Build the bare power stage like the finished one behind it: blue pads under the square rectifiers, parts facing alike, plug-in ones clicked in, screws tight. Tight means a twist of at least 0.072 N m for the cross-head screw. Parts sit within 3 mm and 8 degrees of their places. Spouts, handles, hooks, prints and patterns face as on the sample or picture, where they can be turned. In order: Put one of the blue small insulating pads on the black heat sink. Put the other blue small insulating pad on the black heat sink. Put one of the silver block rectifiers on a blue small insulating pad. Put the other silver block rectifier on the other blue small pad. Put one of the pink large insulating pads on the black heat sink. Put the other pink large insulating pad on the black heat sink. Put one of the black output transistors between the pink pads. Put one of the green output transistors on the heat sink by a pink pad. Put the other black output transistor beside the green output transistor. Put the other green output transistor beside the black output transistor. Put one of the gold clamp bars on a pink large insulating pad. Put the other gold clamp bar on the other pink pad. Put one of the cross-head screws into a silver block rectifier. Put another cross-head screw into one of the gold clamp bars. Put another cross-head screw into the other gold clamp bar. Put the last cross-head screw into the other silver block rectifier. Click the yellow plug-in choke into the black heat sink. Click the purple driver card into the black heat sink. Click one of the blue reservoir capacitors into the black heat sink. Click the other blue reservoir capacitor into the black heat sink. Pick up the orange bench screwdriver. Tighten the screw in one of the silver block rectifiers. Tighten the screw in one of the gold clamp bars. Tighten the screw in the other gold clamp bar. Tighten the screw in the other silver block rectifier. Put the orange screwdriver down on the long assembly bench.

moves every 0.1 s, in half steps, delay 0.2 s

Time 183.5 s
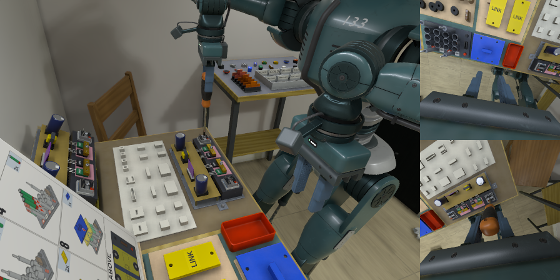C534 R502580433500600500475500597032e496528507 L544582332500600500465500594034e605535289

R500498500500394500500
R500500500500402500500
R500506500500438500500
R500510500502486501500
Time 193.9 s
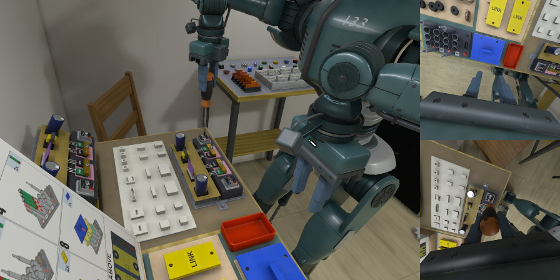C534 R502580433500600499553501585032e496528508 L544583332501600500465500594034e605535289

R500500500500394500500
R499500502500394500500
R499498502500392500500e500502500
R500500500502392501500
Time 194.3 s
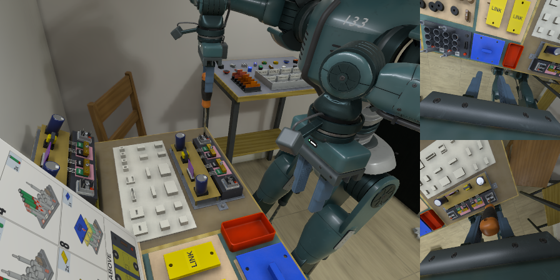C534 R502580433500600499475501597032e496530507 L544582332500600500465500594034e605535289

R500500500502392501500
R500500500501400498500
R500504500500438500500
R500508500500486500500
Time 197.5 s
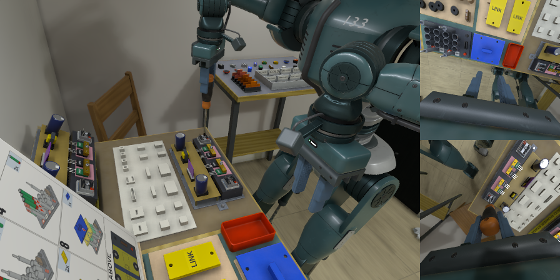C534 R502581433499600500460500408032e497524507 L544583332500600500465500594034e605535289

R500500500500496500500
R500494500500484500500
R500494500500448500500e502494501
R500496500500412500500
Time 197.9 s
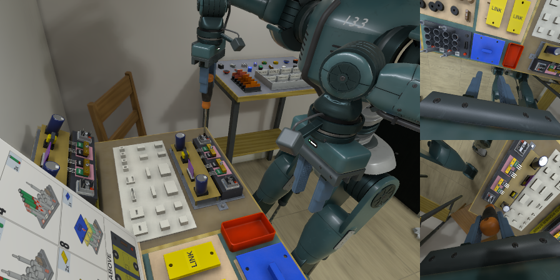C534 R502581433499600500459500409032e497524507 L544583332500600500465500594034e605535289

R500500500500396500500
R500500500500392500500
R501500498500394500500e499502504
R501500498500394500500
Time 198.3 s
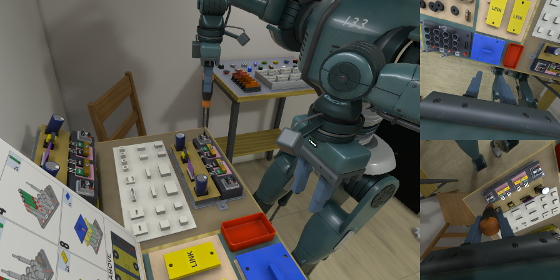C534 R501580433499600500515500401032e497524507 L544582332500600500465500594034e605535289

R500500500500394500500
R500500500500394500500
R500498500498392499500
R502500501500394500500e501502504
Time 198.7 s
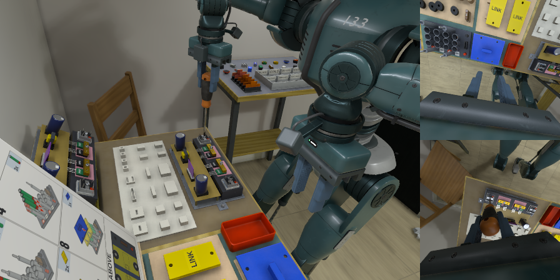C534 R502580432499600500582501442032e496526507 L544582332500600500465500594034e605535289

R502500501500394500500
R502500501500394500500
R500500500500394500500
R500500500500394500500
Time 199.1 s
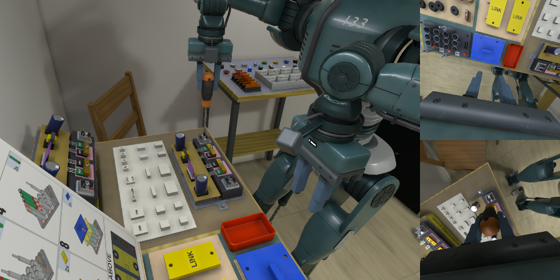C534 R502580432499600499598501521032e496527508 L544582332500600500465500594034e605535289

R500498500501392498500e499502497
R500500500501394498500
R500500500500394500500
R500500500500392500500
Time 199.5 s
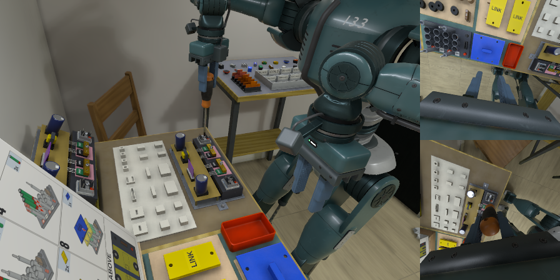C534 R502580433500600499553501585032e496529508 L544582332500600500465500594034e605535289

R500498500500392500500e499500497
R500500500500392500500
R500500500500392500500
R499500502500394500500
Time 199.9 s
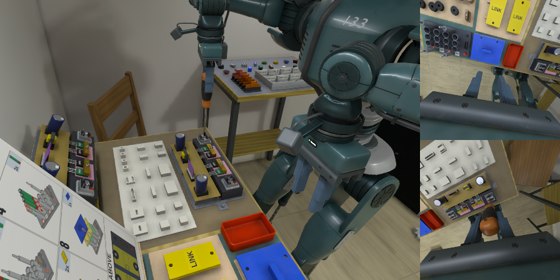C534 R502580433500600500475500597032e495530507 L544582332500600500465500594034e605535289

R499498502500392500500e500502500
R500500500500400500500
R500504500500438500500
R500510500500488500500
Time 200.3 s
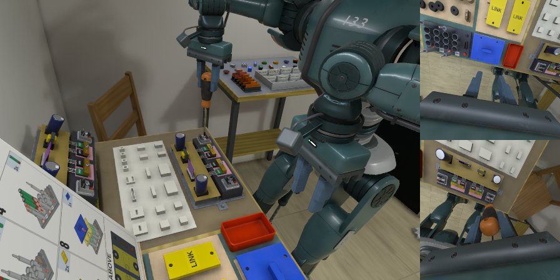C534 R502580433500600500412500548032e495532507 L544583332501600500465500594034e605535289

R500508500500542500500
R500506500500586500500
R500506500500606500500e501494503
R500504500500610500500
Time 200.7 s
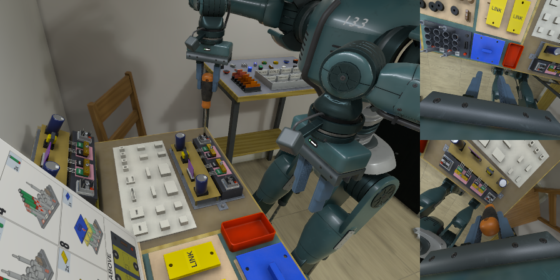C534 R502581433499600500407499536032e495533507 L544582332500600500465500594034e605535289

R500504500500610500500
R500504500500612500500e502492501
R500504500500610500500
R500504500500610500500
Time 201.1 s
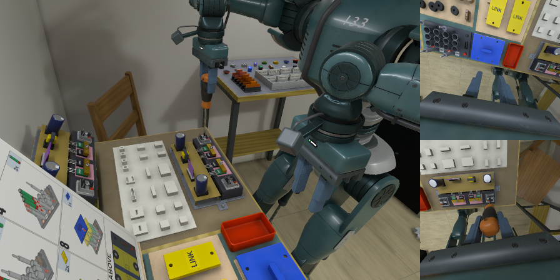C534 R502581433500600500461500592032e495532507 L544582332500600500465500594034e605535289

R500504500500610500500
R500504500500610500500e502490501
R500504500500610500500
R500504500500610500500
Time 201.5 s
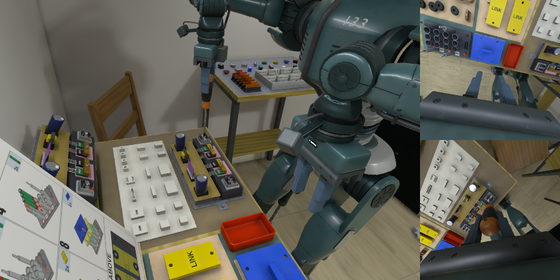C534 R502581432500600499541501591032e496530507 L544582332500600500465500594034e605535289

R500504500500610500500
R500504500500610500500
R500504500500610500500e501492503
R500504500500608500500
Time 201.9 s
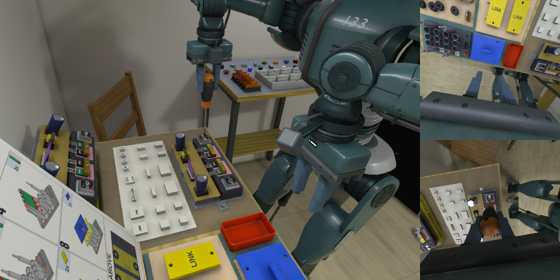C534 R502581432499600499594501533032e496529507 L544582332500600500465500594034e605535289

R500504500500612500500
R499504502500610500500
R499504502500608500500e502490501
R500504500500610500500
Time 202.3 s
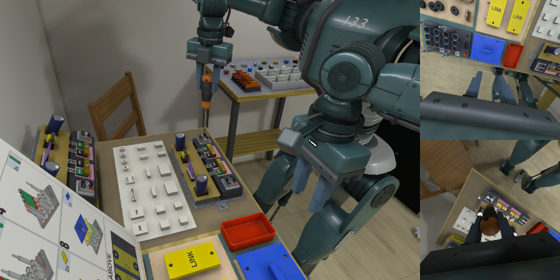C534 R502581432499600499588501452032e496527507 L544582332500600500465500594034e605535289

R500504500500610500500
R500504500500610500500
R500504500500612500500e501490496
R500504500500602500500
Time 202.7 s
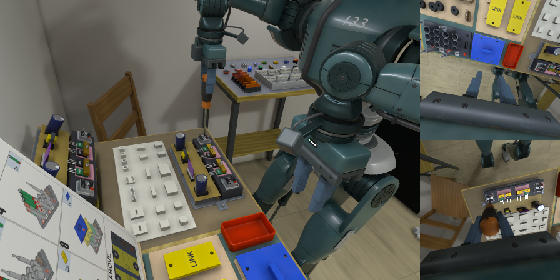C534 R502581433499600500526500404032e496526507 L544582332500600500465500594034e605535289

R500500500500558500500
R500494500500506500500
R500494500500452500500
R500496500500412500500
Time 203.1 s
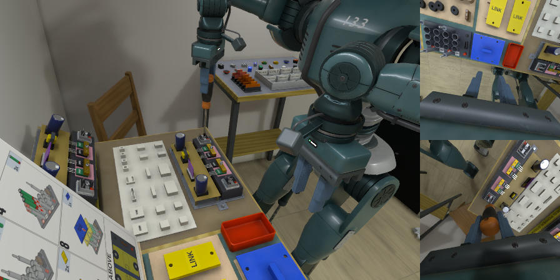C534 R502581433499600500461500408032e496524507 L544583332500600500465500594034e605535289

R500500500500398500500
R500500500500396500500e500502500
R500500500500394500500
R500500500500394500500
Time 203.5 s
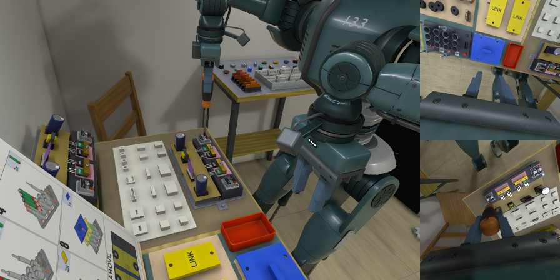C534 R502581433499600500515500401032e496526507 L544582332500600500465500594034e605535289

R500500500500392500500
R502500501500394500500e501504504
R503498499498394499500
R501498498500394500500
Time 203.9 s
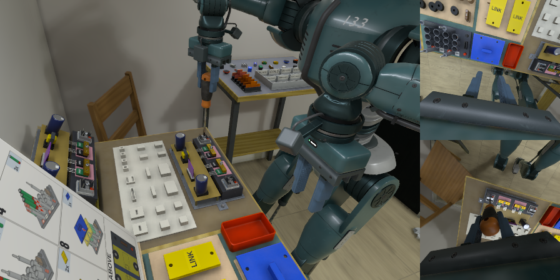C534 R501581433498600499582501443032e496527507 L544582332500600500465500594034e605535289

R500500500500394500500
R500500500501394498500e499502502
R502500501501392498500
R502500501500392500500
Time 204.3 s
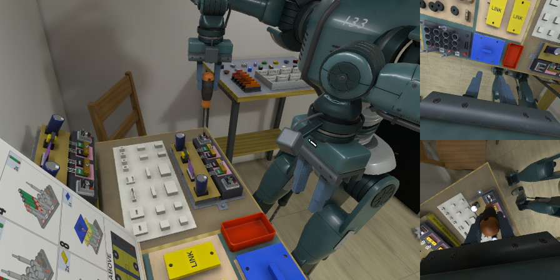C534 R502580432499600499598501520032e496529508 L544582332501600500465500594034e605535289

R500500500500394500500
R500500500500394500500e499502497
R500500500500394500500
R500500500500394500500
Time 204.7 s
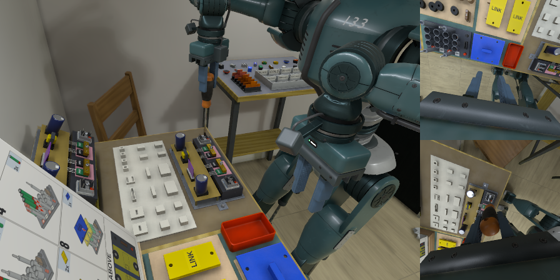C534 R502581433500600499553501585032e496530507 L544582332500600500465500594034e605535289

R499500502500394500500
R499498502500394500500
R500498500500394500500e499498496
R500500500500392500500
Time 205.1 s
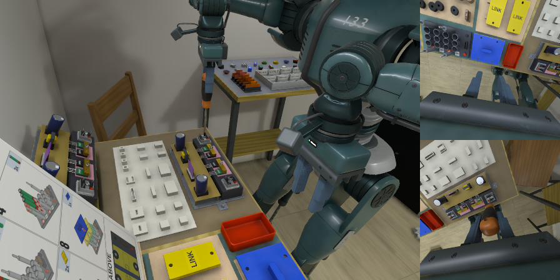C534 R502581433500600500475500597032e495532507 L544583332500600500465500594034e605535289

R500500500500392500500
R500500500500400500500
R498500499500438500500
hold
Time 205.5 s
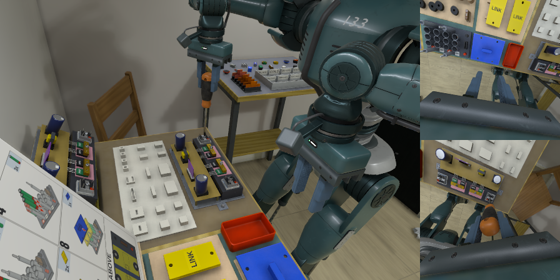C534 R502581433500600500412500548032e495533507 L544583332501600500465500594034e605535289

hold
R502500501500500500500
hold
R500504500
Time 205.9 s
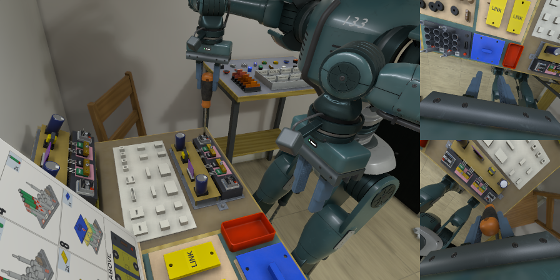C534 R502581433500600500403499523032e495533507 L544582332500600500465500594034e605535289

R500508500500506500500
R500506500500544500500
R500506500500586500500e501494503
R500504500500606500500
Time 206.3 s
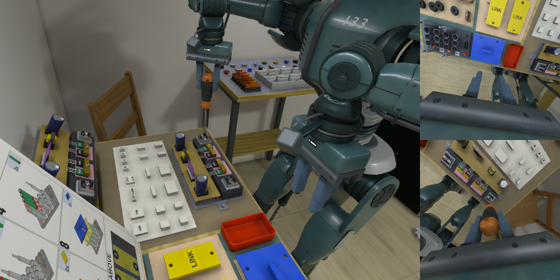C534 R502581433499600500403499524032e495534507 L544582332500600500465500594034e605535289

R500504500500610500500
R500504500500610500500
R500504500500608500500e501494503
R500504500500610500500
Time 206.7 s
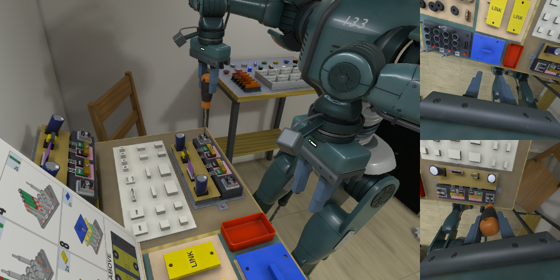C534 R502581433500600500443500582032e495533507 L544583332500600500465500594034e605535289

R500504500500610500500
R500504500500608500500e502492507
R500504500500608500500
R500504500500610500500
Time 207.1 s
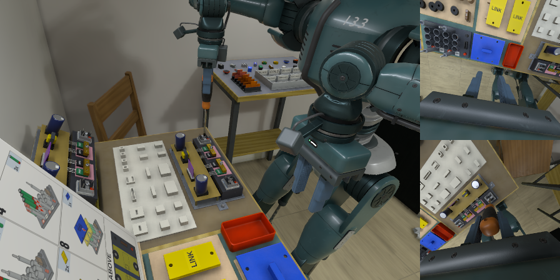C534 R502581432500600500521500598032e495532507 L544582332500600500465500594034e605535289

R500504500500610500500
R500504500500610500500e501490503
R499504502500610500500
R499504502500608500500
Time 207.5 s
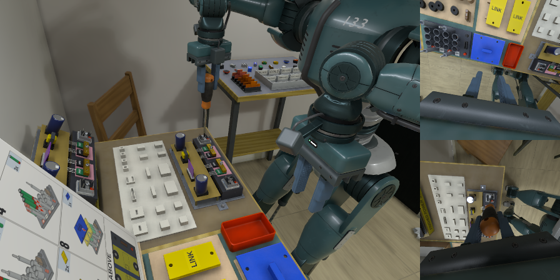C534 R502581432499600499586501551032e496530507 L544582332500600500465500594034e605535289

R500504500500608500500
R500504500500608500500
R500504500500608500500e501494498
R500504500500610500500
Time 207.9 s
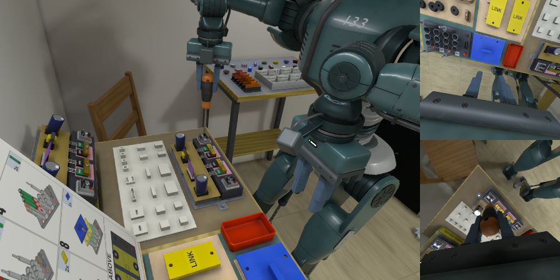C534 R502581432499600499596501472032e496529507 L544582332500600500465500594034e605535289

R500504500500610500500
R499504502500608500500e502490501
R499504502500610500500
R499504502500610500500
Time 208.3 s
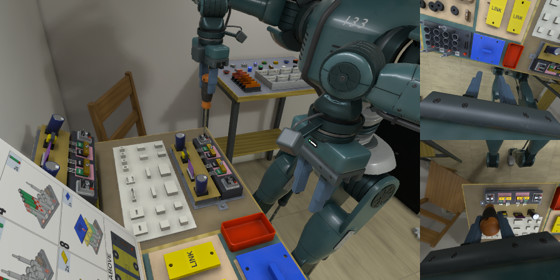C534 R502581432498600500545500411032e496528507 L544582332500600500465500594034e605535289

R502504501500602500500
R500500500502558501500
R500494500502506501500
R500494500500452500500
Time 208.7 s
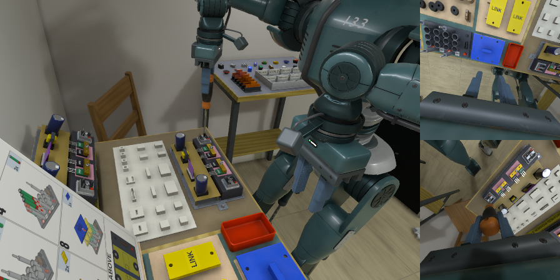C534 R502581433499600500468499405032e496526507 L544582332500600500465500594034e605535289

R500496500500412500500e501498504
R500500500500396500500
R500500500500394500500
R500500500500394500500
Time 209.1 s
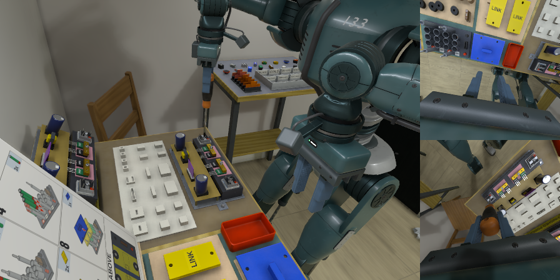C534 R502581433498600500496500400032e496526507 L544582332500600500465500594034e605535289

R500500500500394500500
R500500500500394500500e501502504
R500500500500394500500
R503498499500394500500
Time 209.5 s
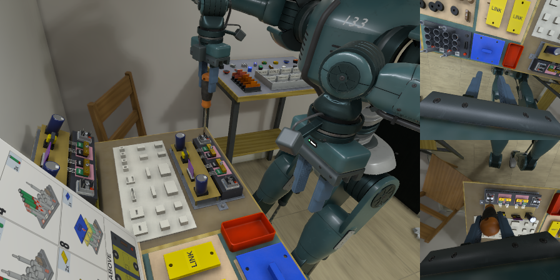C534 R502581433498600499569501428032e496528507 L544582332500600500465500594034e605535289

R503500499501394498500
R500500500501392498500
R500500500500394500500e500502500
R500498500500392500500
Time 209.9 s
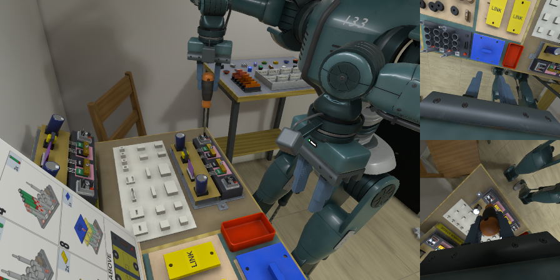C534 R502581432499600499600501500032e496529507 L544582332500600500465500594034e605535289

R500498500500392500500
R500500500500394500500
R499500502500394500500e500502500
R500500500500394500500
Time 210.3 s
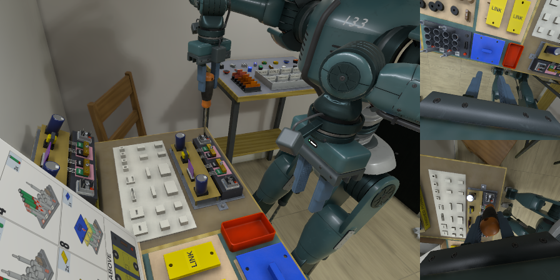C534 R502581432500600499568501573032e496531507 L544582332501600500465500594034e605535289

R500500500500394500500
R500500500501392498500
R500500500501394498500e499502497
R500500500500394500500
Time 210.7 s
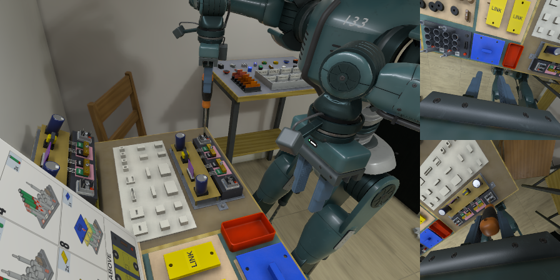C534 R502581433500600499495501600032e495532507 L544582332500600500465500594034e605535289

R500498500500394500500
R499498502500392500500
R499500502500400500500e500502500
R500506500500438500500
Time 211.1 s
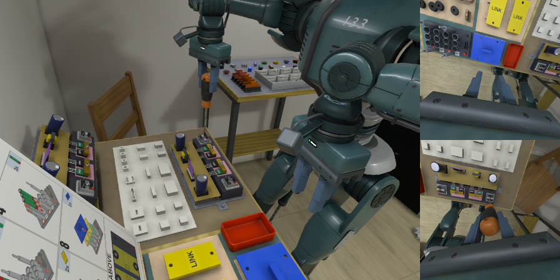C534 R502581433500600500424500565032e495533507 L544582332501600500465500594034e605535289

R500510500500486500500
R502508501500538500500
R502506501500582500500
R500504500500600500500
